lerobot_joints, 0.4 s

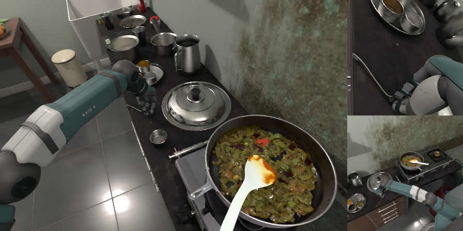R joints -83 59 38 59 -5, 131 727 18, 3 -23 -97, 4 97 -23, 0, tips 15 35 124, 21 50 126, 4 49 125. Torso joints 477. Camera 482 286 589, -32 58 -74, 92 38 -10
{"j1.pos": -83.5, "j2.pos": 59.1, "j3.pos": 37.7, "j4.pos": 59.2, "j5.pos": -4.9, "grip.pos": 0, "thumb_x.pos": 15.5, "thumb_y.pos": 34.9, "thumb_z.pos": 124.4, "index_x.pos": 21.2, "index_y.pos": 50.2, "index_z.pos": 125.5, "middle_x.pos": 3.6, "middle_y.pos": 48.8, "middle_z.pos": 125.5, "t1.pos": 476.8}

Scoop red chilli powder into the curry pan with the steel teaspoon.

{"j1.pos": -83.5, "j2.pos": 59.1, "j3.pos": 37.8, "j4.pos": 59.2, "j5.pos": -4.9, "grip.pos": 17, "thumb_x.pos": 15.2, "thumb_y.pos": 23.0, "thumb_z.pos": 124.2, "index_x.pos": 21.6, "index_y.pos": 62.7, "index_z.pos": 125.4, "middle_x.pos": 3.6, "middle_y.pos": 63.3, "middle_z.pos": 125.9, "t1.pos": 476.8}
